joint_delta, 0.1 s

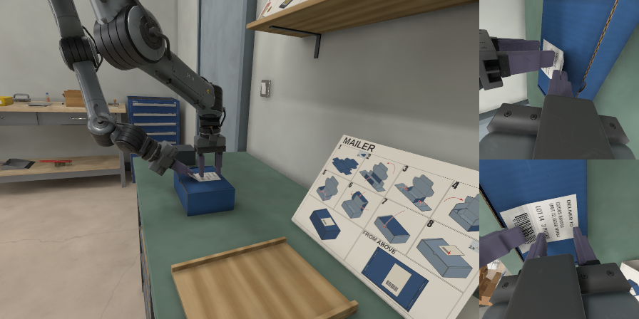R joints 14 5 -33 62 -30 -67 -18, 427 -86 101, 3 0 -100, 97 -22 3, 47. L joints 14 1 -99 49 50 -30 -35, 365 -50 97, 80 -18 -57, -56 13 -82, 0. Torso joints 758. Base. Camera 10 -796 395, 58 76 -29, 81 -59 6

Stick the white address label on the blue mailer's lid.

R511495482469519518496500 L499499501497499500501499 B500500500
